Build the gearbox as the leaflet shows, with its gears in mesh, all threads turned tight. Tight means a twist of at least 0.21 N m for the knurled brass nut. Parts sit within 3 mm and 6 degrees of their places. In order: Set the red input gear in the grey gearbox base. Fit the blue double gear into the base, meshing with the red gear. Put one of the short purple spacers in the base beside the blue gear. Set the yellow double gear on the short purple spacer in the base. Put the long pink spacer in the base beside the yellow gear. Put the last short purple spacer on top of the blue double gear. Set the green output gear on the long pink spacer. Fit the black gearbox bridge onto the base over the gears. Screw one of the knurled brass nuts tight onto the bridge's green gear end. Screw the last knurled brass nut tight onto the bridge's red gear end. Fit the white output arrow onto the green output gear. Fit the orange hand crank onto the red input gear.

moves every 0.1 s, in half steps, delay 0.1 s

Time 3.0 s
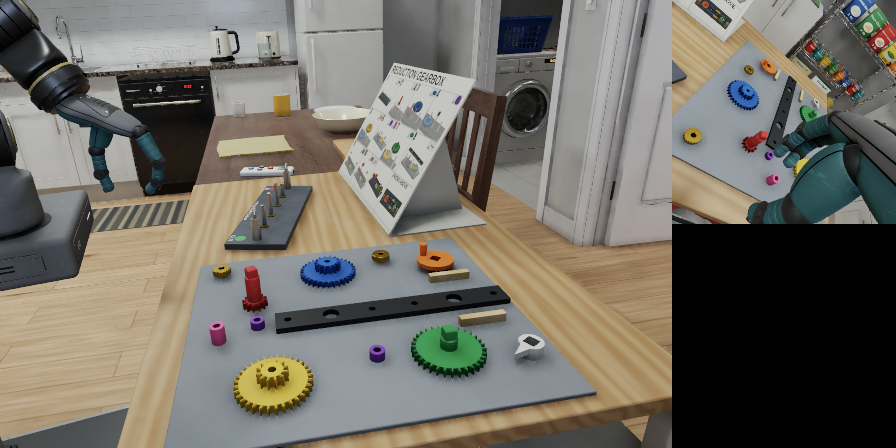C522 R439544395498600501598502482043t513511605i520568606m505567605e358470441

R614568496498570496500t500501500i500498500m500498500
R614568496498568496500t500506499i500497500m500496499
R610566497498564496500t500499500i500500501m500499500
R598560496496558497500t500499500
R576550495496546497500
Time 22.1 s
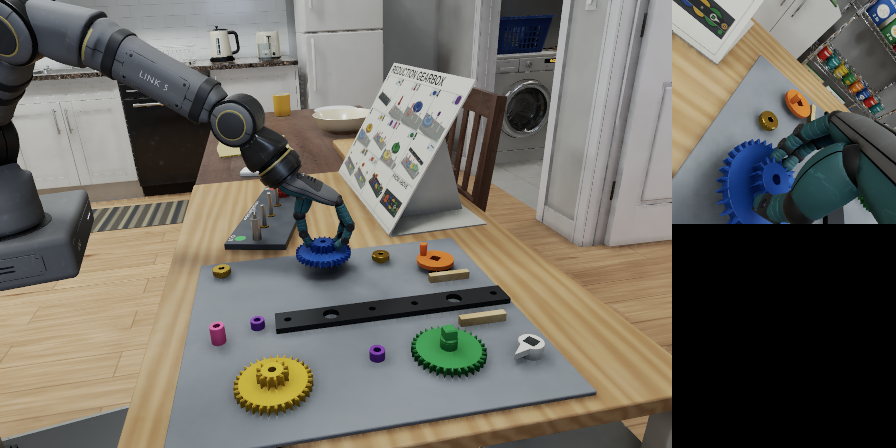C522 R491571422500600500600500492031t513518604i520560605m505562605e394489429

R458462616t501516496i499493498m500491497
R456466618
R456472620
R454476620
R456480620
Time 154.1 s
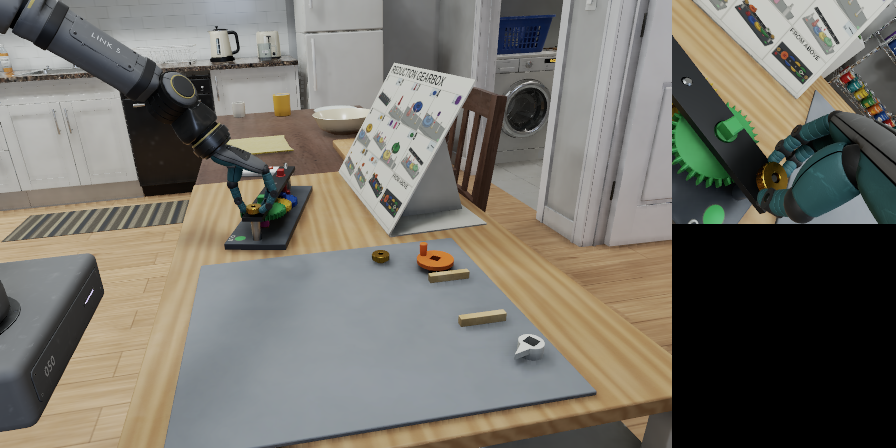C522 R462569445499600500599501486020t512522604i521555605m505555605e381482407

R502498500500636498500t502519494i498492498
R502498498500636498500t503520494m500491497
R502498498500636500500
R502498498500636500500
R502500498500636502500
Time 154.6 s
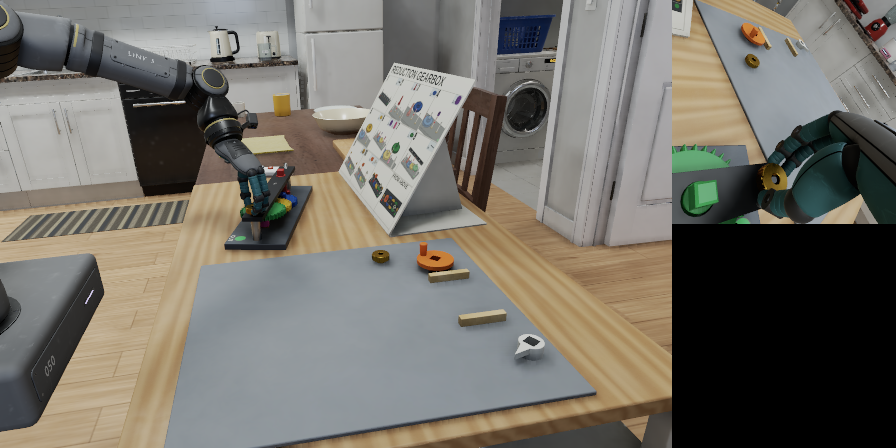C522 R462568445501600500542500409020t511522604i521555605m506555606e387500424

R502500498500626502500
R502498498500588502500
hold
R502498498
R502498498502504502500
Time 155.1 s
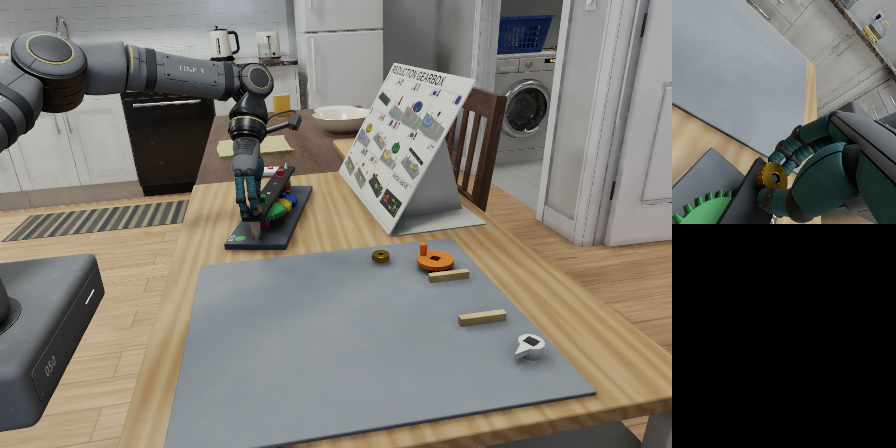C522 R462569445501600499485499401020t512523604i521555605m506555606e401509426

Rt503514496i498494498m500493497
Rt503513497
Rt502506499i499497500m500497499
R502498498500498500500t499500500i501500500m500499500
R502496498500488500500t500499500i501500500m500501500
R502494498500476500500t500499500i500501500m500502500
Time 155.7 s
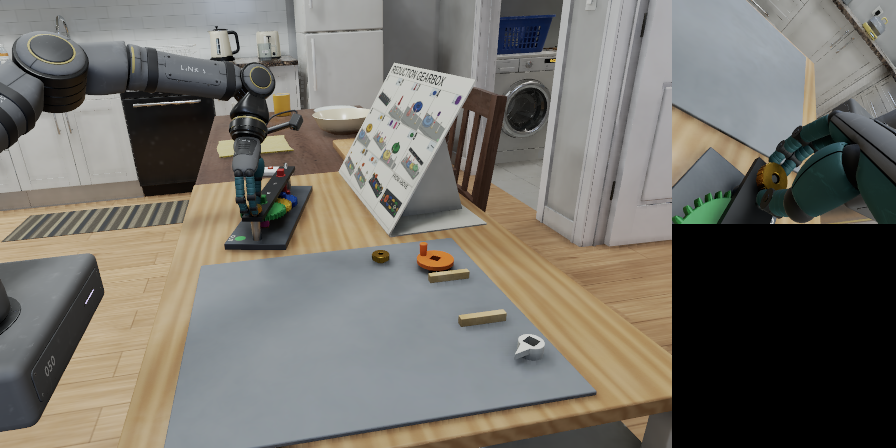C522 R462568445500600500485500401023t512521605i521557606m506556606e401509426

R502494498500452500500t500498500i500502500m500502500
R500494500500426500500t500497500i500504500m500503500
R500496498500400500500t500495499i500505499m500506499
R500498498500382500500t501496500i500504500m500505499
R500498498500372500500t501498500m500503499
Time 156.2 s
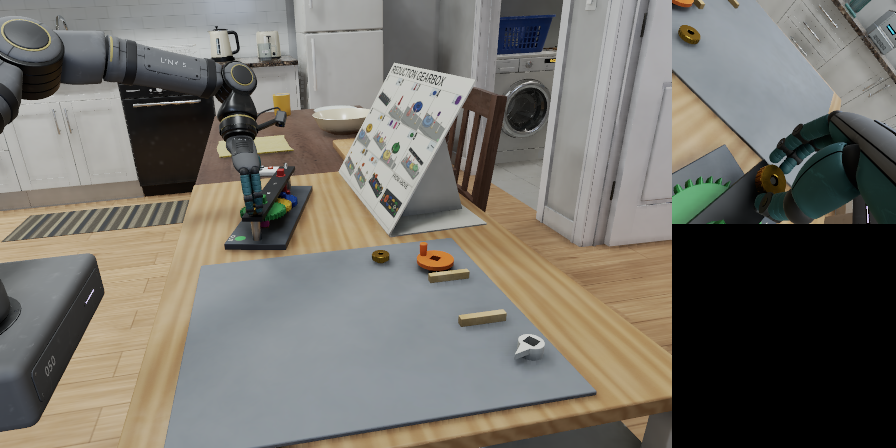C522 R463568445500600500531500405031t512517604i521561605m506561606e389500423

R498498498500366500500i499501500
R498500498498364500500
R498502498500364498500
R498502500500364500500
R498502500500364500500
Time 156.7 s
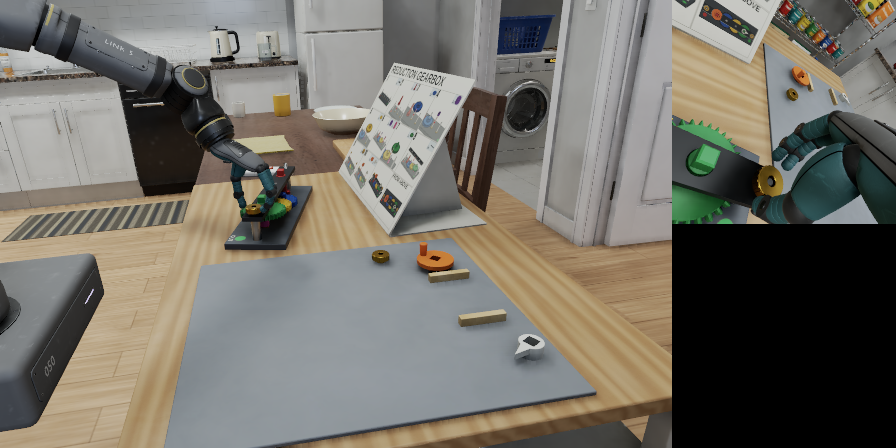C522 R463568445500600500596500473034t512516605i520562605m506563605e381482407

R498500500500380500500
R500498498502406500500
R502496498502428500500
R502496498502440500500
R502496500502444500500e546490450
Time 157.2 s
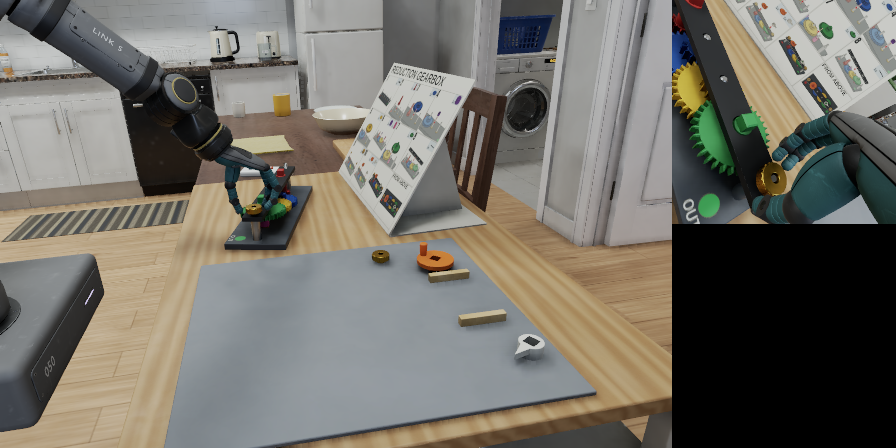C522 R462568445500600499588501547034t512516605i520562605m506563605e393474390

R502496500502446500500
R502498498502446500500
R504496498502446500500e545502458
R502496498502444500500
R502496502500442500500
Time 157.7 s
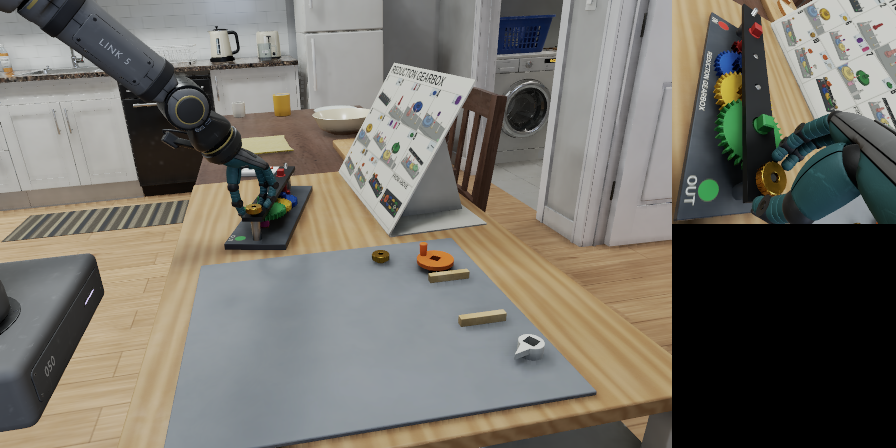C522 R462568445500600499564500577034t512516605i520562605m506563605e403473381

R502496502500422500500
R502498500500400500500
R502498498502412502500
R502498498504446502500
hold
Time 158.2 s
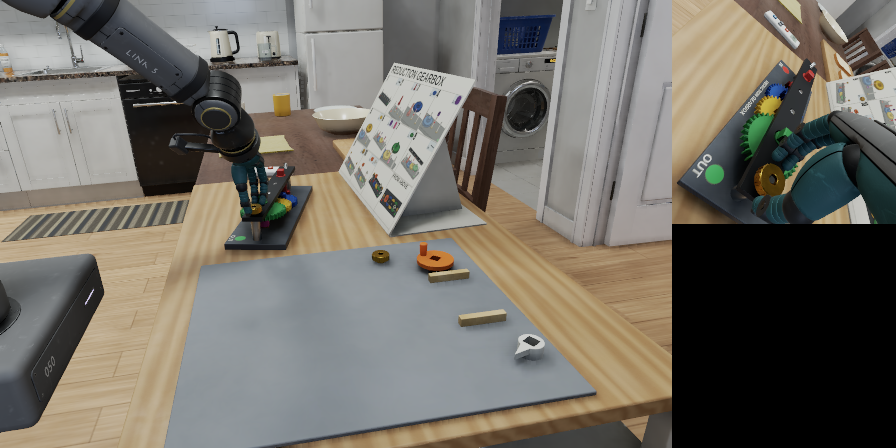C522 R463568445500600500509500600034t512516605i520562605m506563605e414477377

hold
hold
hold
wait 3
R502502500
hold
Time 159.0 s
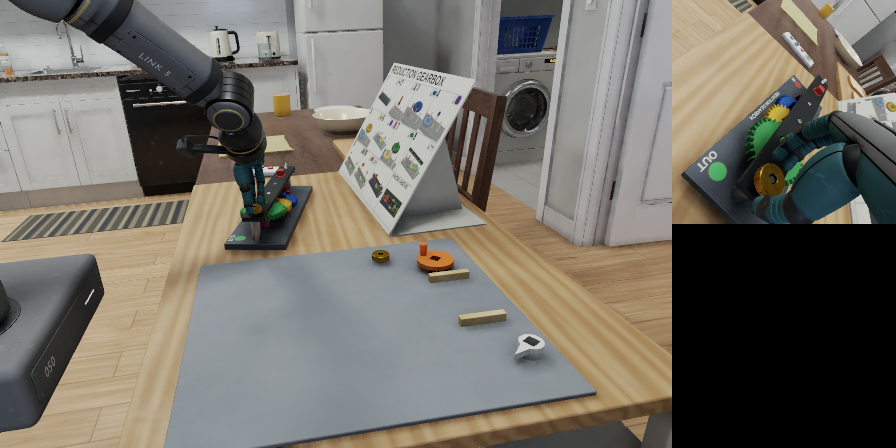C522 R462568445500600500507500600034t512516605i520562605m506563605e414477377

hold
hold
R500502498t500502500i500499500m500499500
R500506498500502500500t500506500i500496500m500495500
hold
R500502498500504500500t500505500i500496500m500495500
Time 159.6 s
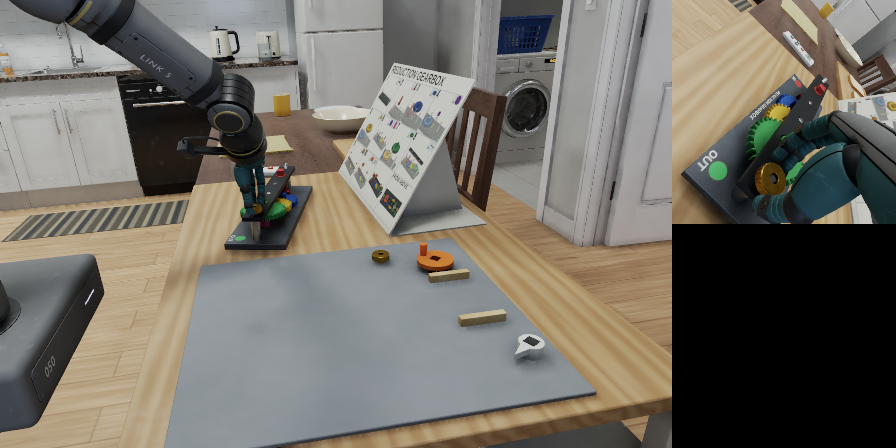C522 R463569445500600500507500600029t513519605i520560605m506561605e415477377

Rt500505500i500496500m500495500
R500500500500504500500t500500499i500496500m500495500
R500500500500504500500t500501500i500501500m499500500
R500500500500508500500t501508498i500498499m499498499
R500500498500522500500t502516496i499495499m499495498
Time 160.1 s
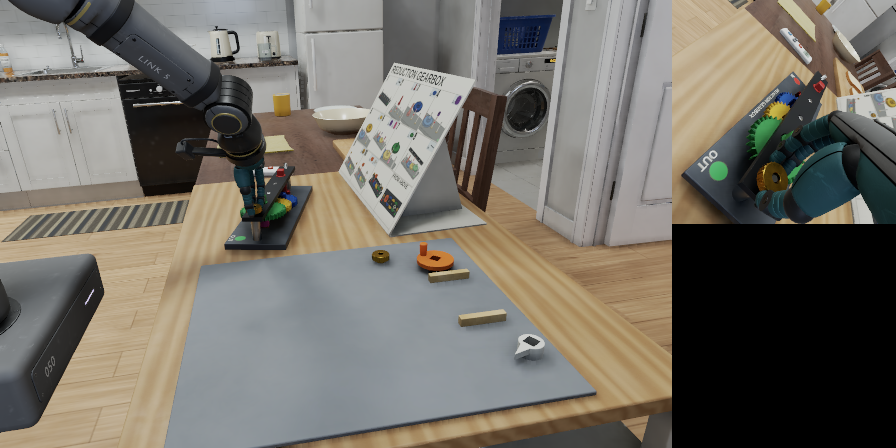C522 R462569445500600500510500600024t512520605i520558605m505557605e414477377

R500500498500540500500t502521494i499491498m500492497
R500498500500562500500t502519494m500492497
R500500500498578500500t503519494i499491498m500491497
R500500500498584500500
R500500500500576498500
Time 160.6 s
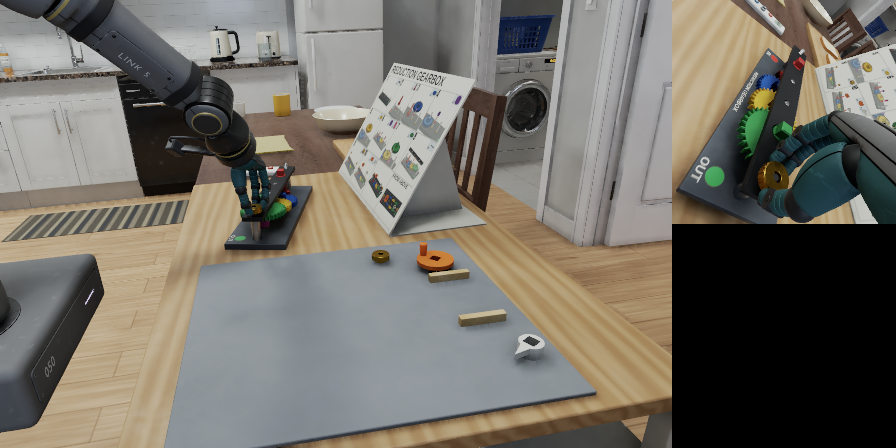C522 R462569445499600499546501589020t511523604i520557605m505556605e406474380

R500498500502564498500
R500500500502556498500
R500500500502554500500e449502548
R500500500500560500500
R502500500500568500500e437516564
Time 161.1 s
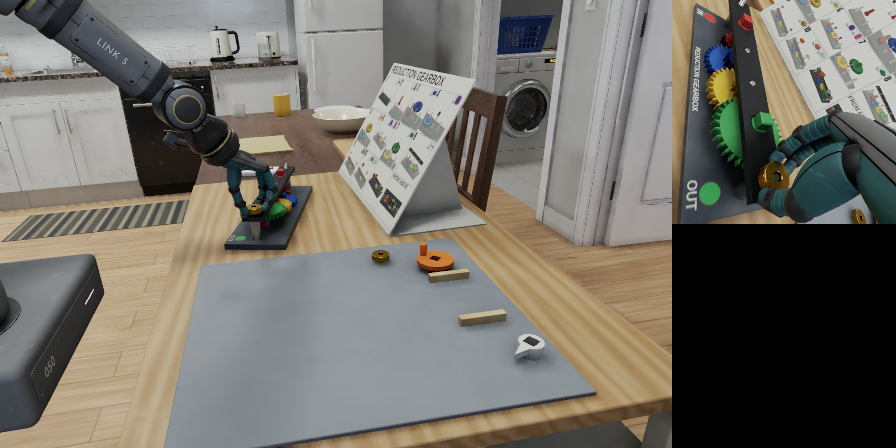C522 R462569445499600500581500559020t511523604i520557605m505556605e395474389

R502498500498578498500e434524570
R502498500498590498500
R504498500498606496500
R502498500500620496500
R502498500500626496500
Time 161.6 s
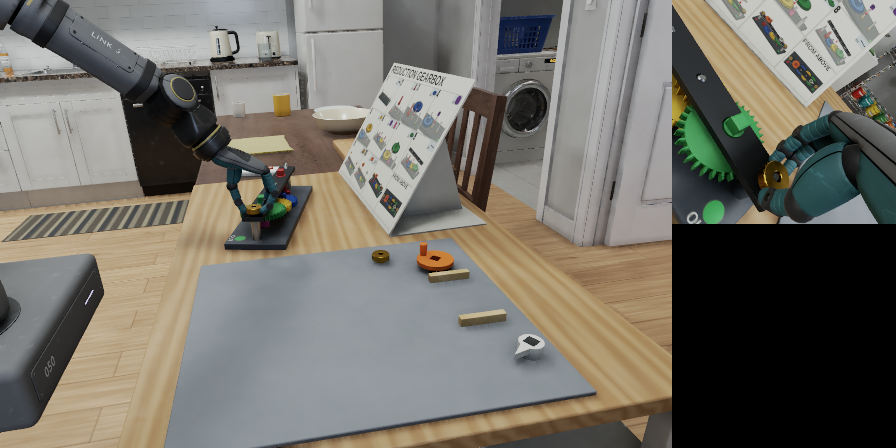C522 R462569445499600500600501500020t512523604i520557605m505556605e382481406

R502498500500628498500
R502498500500628500500
R502498500500606500500
R502498498498566500500t506519494
R500498498
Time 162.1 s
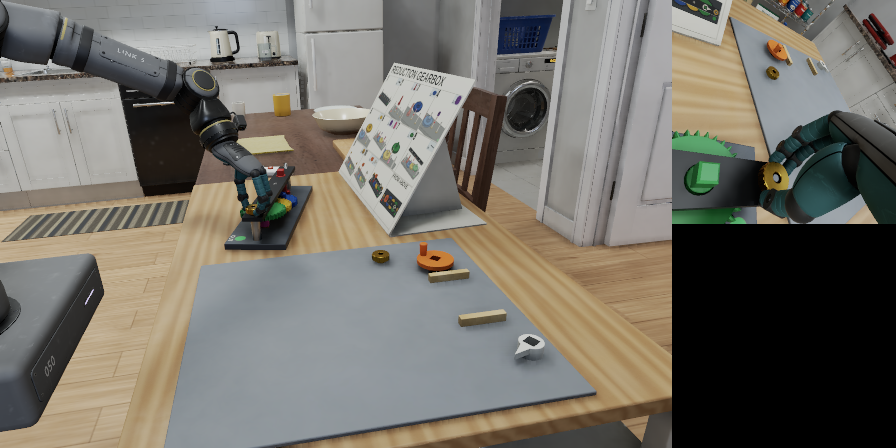C522 R462569445500600500562500422020t509523604i520556605m506556605e384496421

hold
hold
Rt509518494m499490496
hold
hold
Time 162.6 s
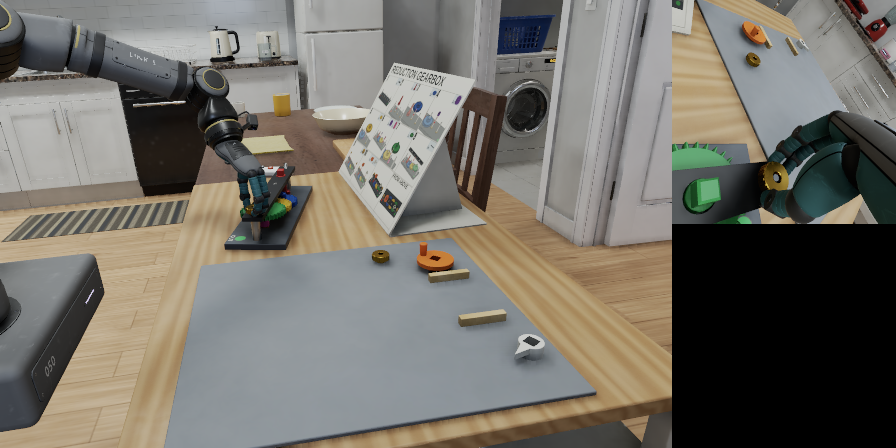C522 R462569445500600500559500419020t510523604i520556605m505556605e384497421

R502498498
R502496498
Ri498491497
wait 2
Rt504510498i499495499m500495498
R502496498502498500500t500501500i500500501m500500501
Rt500499500i500501500m500501500
R502498498500496500500t500499500i500502500m500502500
R502500498500494500500t501499499i500502499m500502499
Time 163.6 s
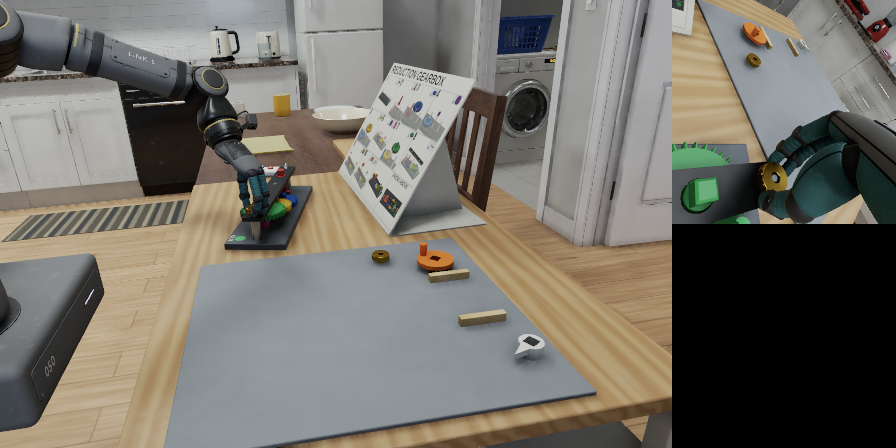C522 R462569445500600500560500420023t510521604i520557606m505557606e384496421

R502500498500494500500t501498500i500503500m500503500
Rt502495500i500505500m500505500
R500498498500498500500t502495500
Rt502497500
hold
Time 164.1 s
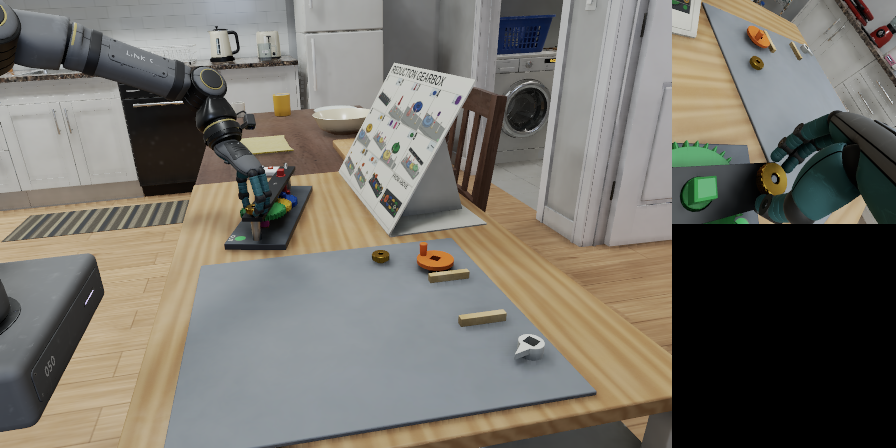C522 R462569445501600500562500422033t512516604i520562605m505562605e383495420

R502500500
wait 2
Rt500505500i500495500m501495500
hold
Rt500505500i500495500m500495500
Rt500504500i500494500m500494500
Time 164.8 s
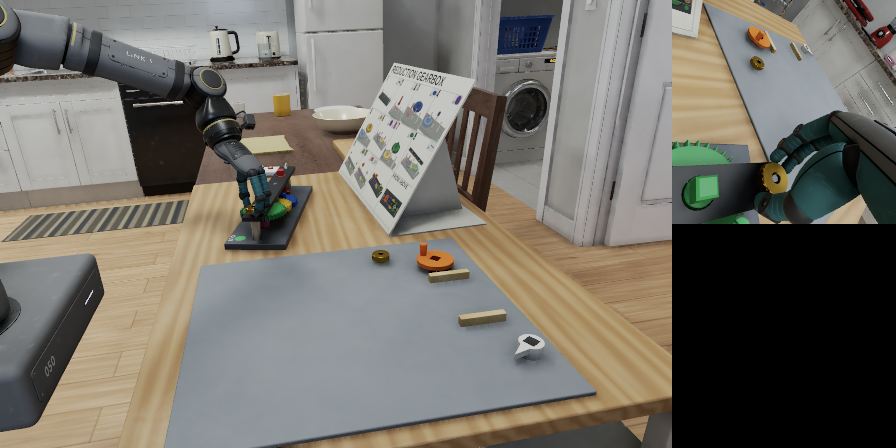C522 R462569445501600500563500422026t513520604i520558605m506558605e384496421

Rt500504500i500495500m500495500
Rt500499500m500499500
Rt501511497i499495498m500495497
Rt502523492i498489496m499489495
Rt504532487i497485494m499485493
Rt503530488
R502498498500506500500t502527490i498486495
R502498498500520502500t501520493i499489497m500489496
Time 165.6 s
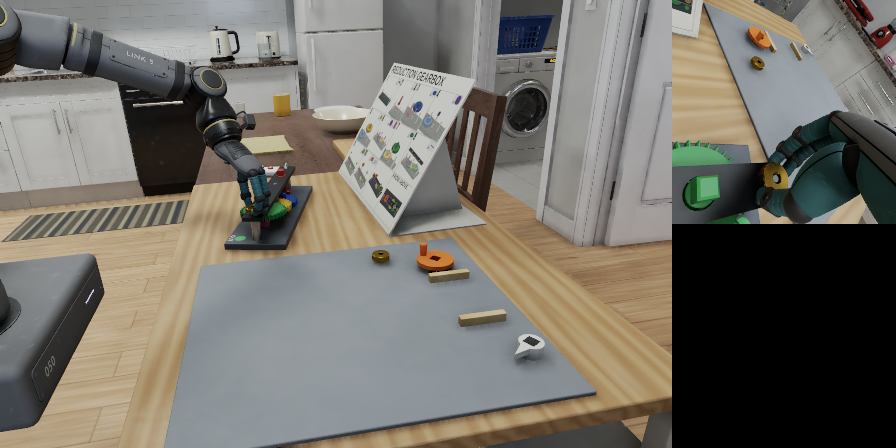C522 R462569445501600500562500422020t513523604i520555605m505556605e384496421

R502498498500532502500t501521493
R500500498500538500500
R500500498500540500500
R500500498500542500500
R500500498500542500500t505523492m499487495
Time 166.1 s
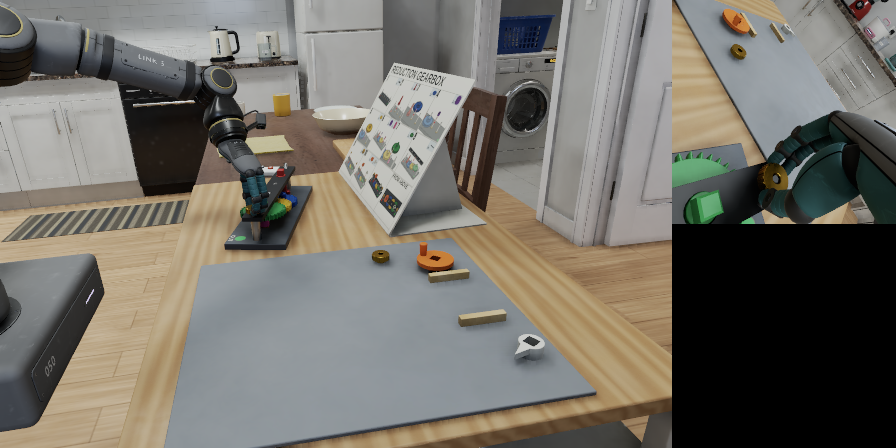C522 R463569445500600500542500409020t510523604i521554605m506556605e388500424

R500498498500542500500t507525490i497488496m499486494
R500498498500542500500t508528488i497487495m499484493
R500498498500542500500t509530488i497486495m499483493
R500498498500542500500t510529488
R500498498502542502500m498483492
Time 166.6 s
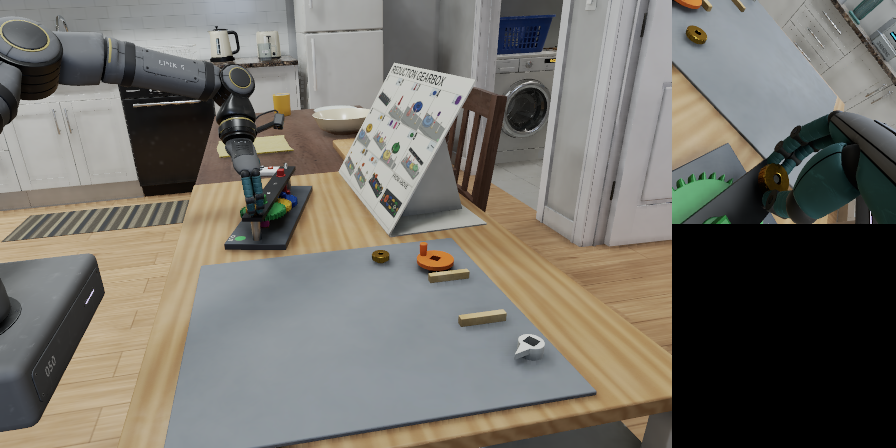C522 R463569445501600499510499401018t507524604i522553605m507556606e395506426

R500498498502536502500t512529487
hold
R498498498500510500500t514529487
hold
Rt515529487m498482492
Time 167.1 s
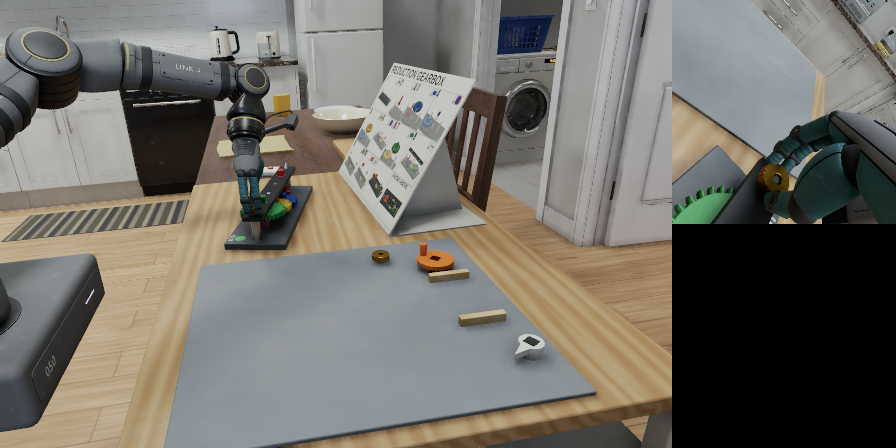C522 R463569445500600500495500400018t507524603i522553605m507556605e399508426

hold
Rt512523491i497489496m498486494
Rt504508498i499496499m499495498
Rt499500500i500501500m500501500
Rt499499500
Rt500499500i500502500m500502500
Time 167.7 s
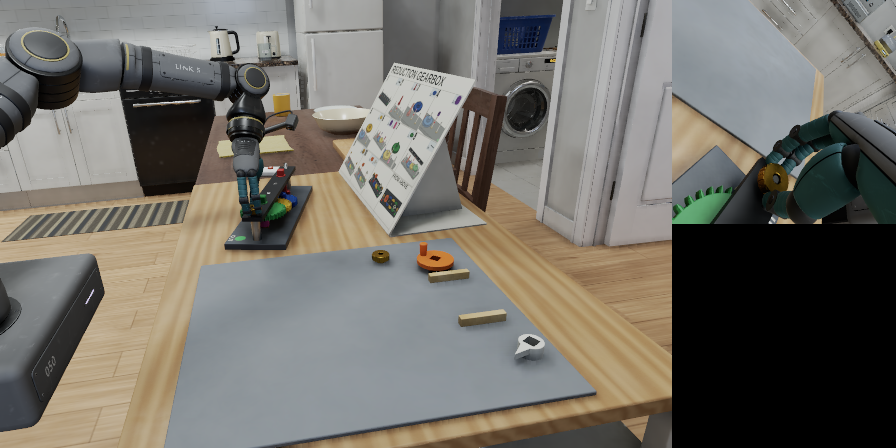C522 R463569445500600500495500400021t506522604i523554605m507557606e399508426

Rt501498500i500502500m500502500
Rt502494500i499506500m500506500
Rt504489501i500512500m500510500
Rt504491501i498511500m499507500
Rt504495501i498506500
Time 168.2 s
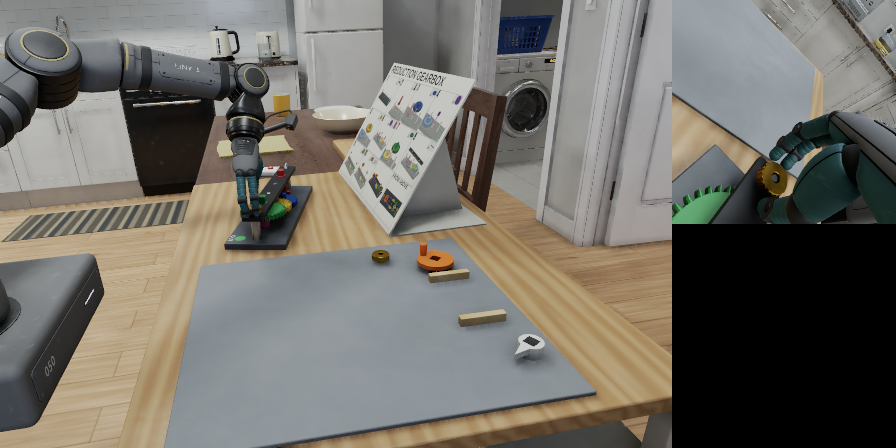C522 R462569445500600500494500400040t510513604i522565605m506566606e399508426

hold
Rt502500500
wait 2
R502496498
R509480495500494500500
R521464489500486500500
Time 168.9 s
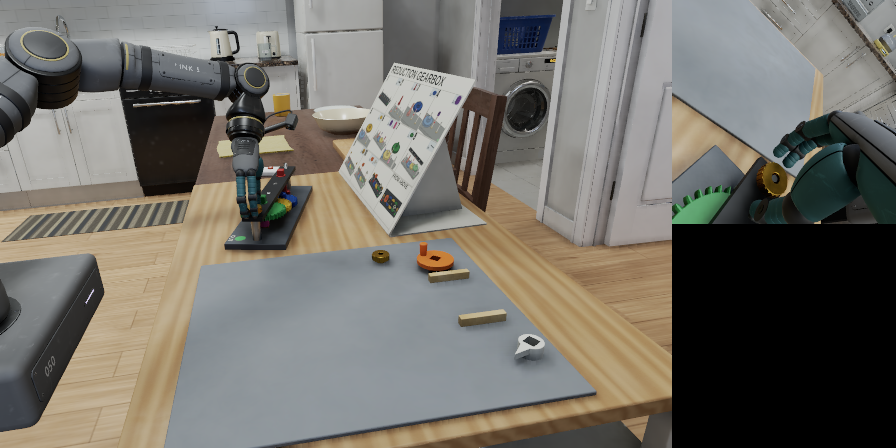C522 R463568445500600500495500400042t513512605i520567605m506567606e399507426

R552462478500464500500
R582472464500444500500
R605488453500428500500
R617502450500418500500
R621512447500416500500
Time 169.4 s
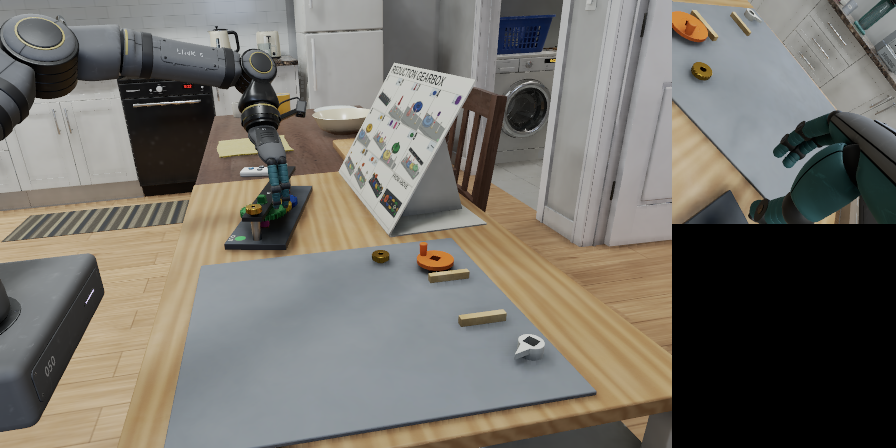C522 R479563438499600500534500406042t513512605i520567605m506567606e402503423

R621522447500414498500
R619528447500416498500e534484478
R617534450502416498500e545488472
R611538452502422498500e554492467
R599540456502430498500e562494460
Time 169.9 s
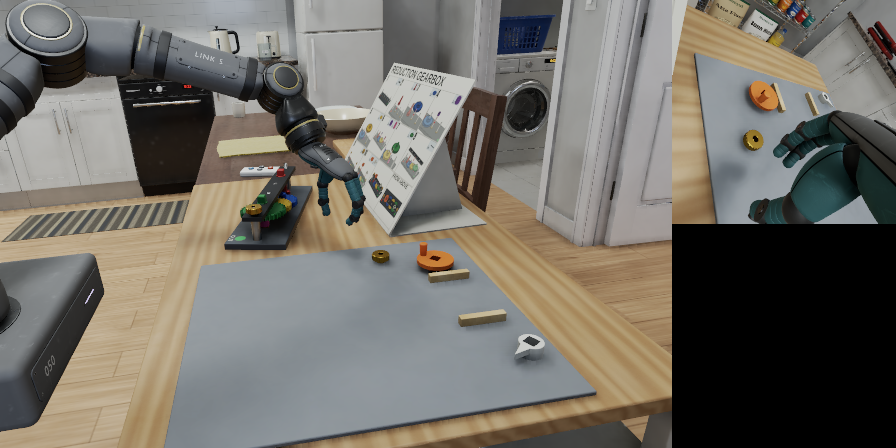C522 R504569428499600500582501442042t513512605i520567605m506567606e410500417

R578538464502446498500
R555532475502460498500
R531522486
hold
hold
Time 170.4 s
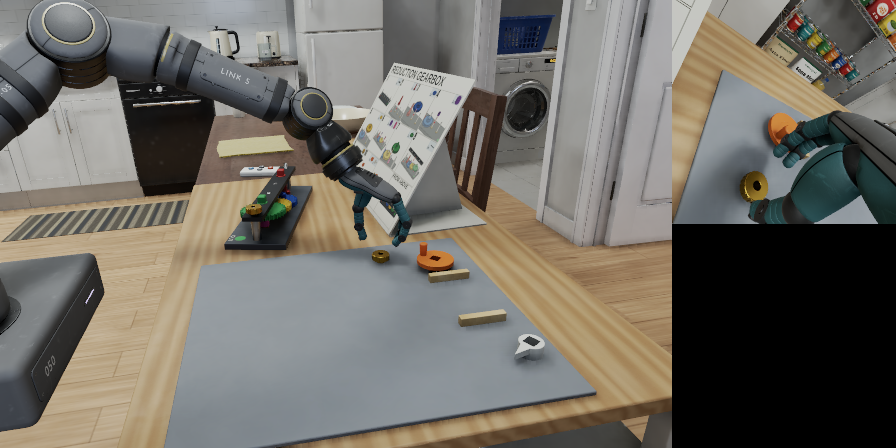C522 R515576423500600500594500466042t513512605i520567605m506567606e419500412

hold
hold
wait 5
R500520498
R500540498
R500546498
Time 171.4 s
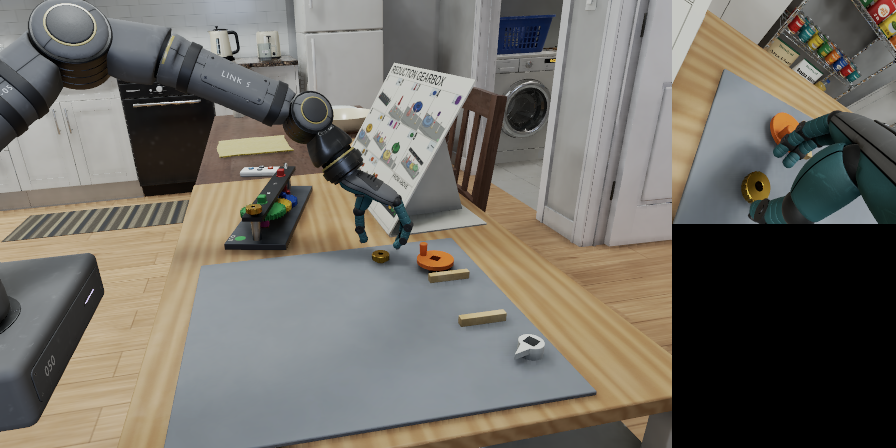C522 R515580423500600500594500467042t513512605i520567605m506567606e419501412

R502538498
hold
hold
R500502500
R500500500500498500500
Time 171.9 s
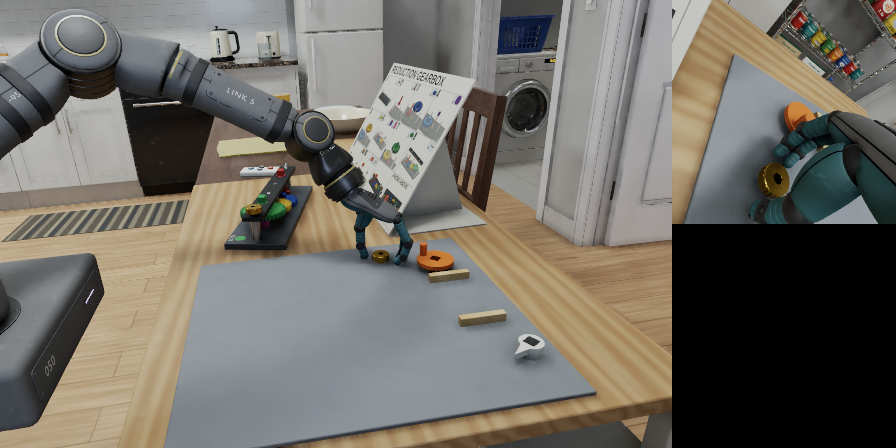C522 R515583423500600500594500466042t513512605i520567605m506567606e420503413

hold
hold
R500500498500500500500
Rt500505500i500495500m500494500
hold
Rt500505500i500495500
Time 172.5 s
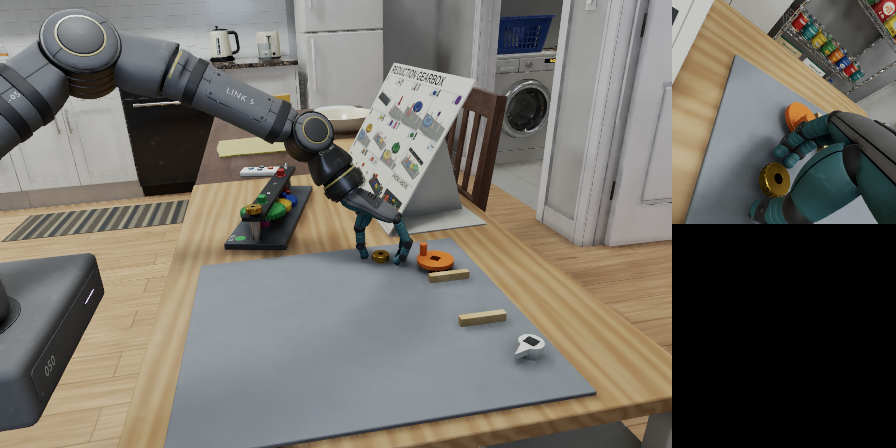C522 R515583423500600500594500467036t513515605i520564605m506563606e420503413

Rt500505500i500495500m500494500
Rt500505500i500495500m500494500
Ri500495500
Rt500505500i500495500m500494500
Rt500505500i500495500m500497500
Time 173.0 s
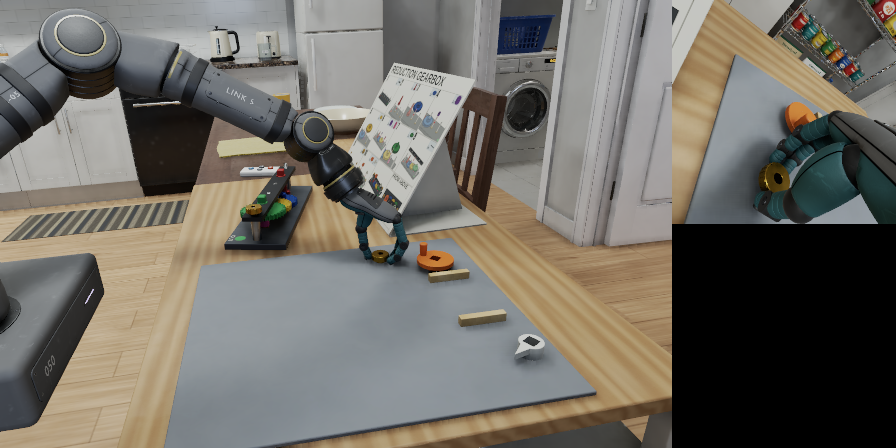C522 R515583423500600500594500467024t513520605i520557605m506557606e420503413

Rt500501500i500495500m500499500
Rt500505499i499498500m500497499
Rt501512497i499496499m500493498
Rt502519494i498493497m499490496
R500488498500498500500
R498466498500494500500t501518494i499491497m499490496
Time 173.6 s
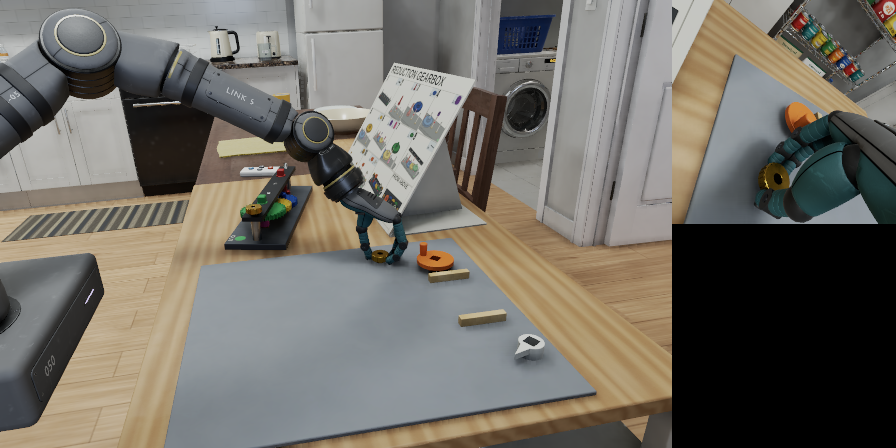C522 R515583423500600500594500467020t513522605i520555605m505555606e420503413

R489442495500478500500
R477426493500450500500t501518495
R466426488500426502500
R460434487500410502500t501519494i498490497m500489496
R458446487500404500500t501520494
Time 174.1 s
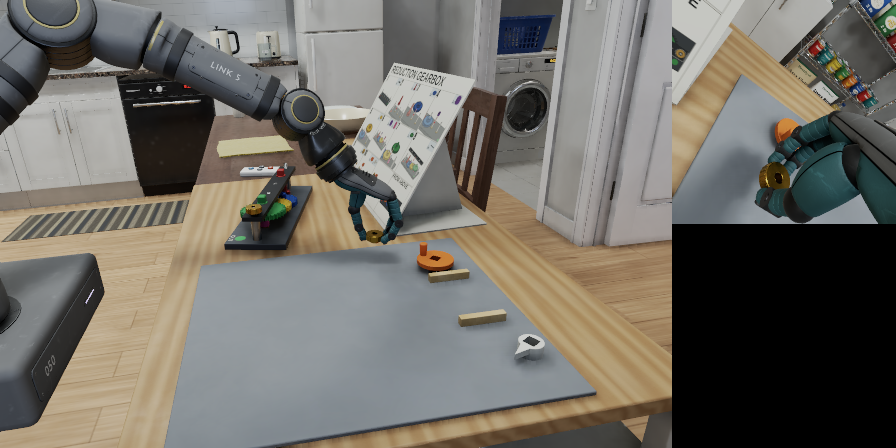C522 R511572422499600500600501497020t513522604i520555605m505555606e417487399

R458452489502400500500
R458458489502400498500
R458462489502400498500
R458468489502400500500
R459474491502400500500
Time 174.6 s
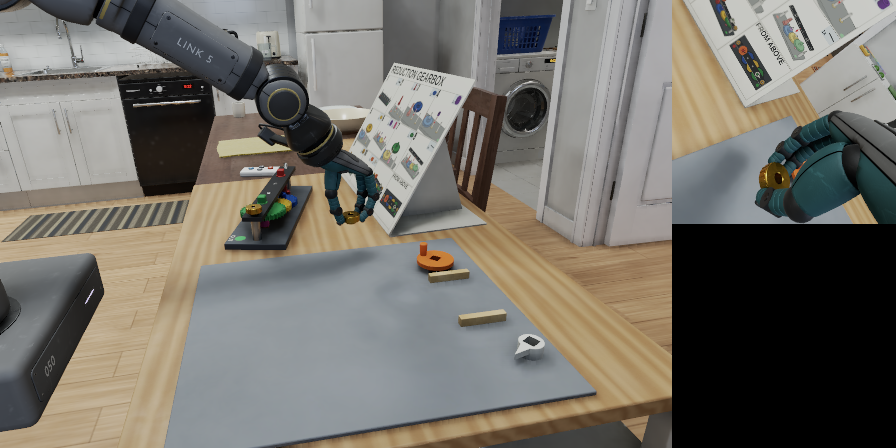C522 R502563420500600498577501563020t513522604i520554605m505555606e420480372

R459480491504400502500
R458486489504400502500
R458492489502404504500
R460500489502410502500
R467510490502422502500
